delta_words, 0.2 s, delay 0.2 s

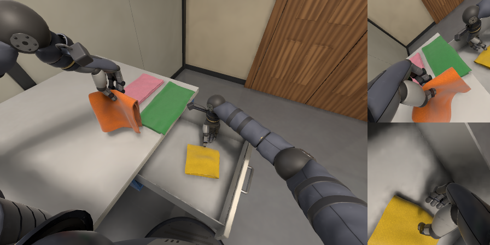R 104 611 391, -14 78 -61, 18 62 76, 47, tips 15 16 124, 21 78 126, 4 78 126, -13 78 122, -28 79 109. L -205 286 344, -2 100 -5, -47 -5 -88, 4, tips 18 -41 123, 22 -61 126, 4 -60 126, -13 -53 122, -28 -53 109. Base. Head 12 50. Camera 1280, 0 77 64, 100 0 0

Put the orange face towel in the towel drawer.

R down 4 near 1 tipaway 2 close 2t500500500i500499500m500500500r500499500l500500500 L right 0 close 4t501473487i498520492m501511495r500501500l500500500 B500500500
